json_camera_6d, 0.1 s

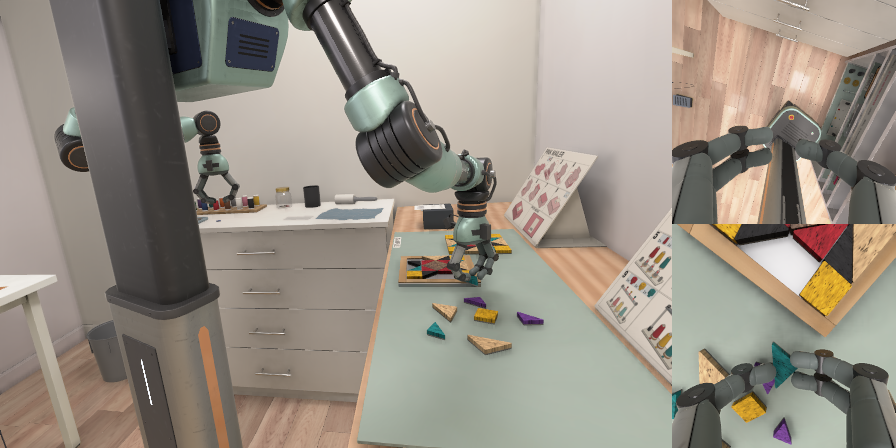R 304 123 848, 9 97 23, 88 -18 44, 14, tips 0 -16 130, 12 14 131, -12 14 131. L -353 -63 1149, 9 97 24, 100 -9 0, 22, tips 0 20 130, 12 -19 131, -12 -19 130. Base. Camera 390, -8 -97 -24
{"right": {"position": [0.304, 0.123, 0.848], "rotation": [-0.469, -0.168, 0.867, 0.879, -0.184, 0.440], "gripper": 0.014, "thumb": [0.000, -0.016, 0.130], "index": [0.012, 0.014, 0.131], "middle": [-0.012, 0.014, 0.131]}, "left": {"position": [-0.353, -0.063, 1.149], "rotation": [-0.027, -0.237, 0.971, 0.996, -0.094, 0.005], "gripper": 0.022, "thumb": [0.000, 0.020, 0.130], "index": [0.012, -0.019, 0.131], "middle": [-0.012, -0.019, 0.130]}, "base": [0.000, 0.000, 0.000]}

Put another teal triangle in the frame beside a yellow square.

{"right": {"position": [0.294, 0.113, 0.896], "rotation": [-0.501, -0.160, 0.851, 0.861, -0.190, 0.471], "gripper": 0.000, "thumb": [0.000, -0.012, 0.127], "index": [0.012, 0.010, 0.129], "middle": [-0.012, 0.010, 0.129]}, "left": {"position": [-0.353, -0.063, 1.149], "rotation": [-0.027, -0.236, 0.971, 0.995, -0.095, 0.004], "gripper": 0.022, "thumb": [0.000, 0.020, 0.130], "index": [0.012, -0.018, 0.131], "middle": [-0.012, -0.018, 0.130]}, "base": [0.000, 0.000, 0.000]}
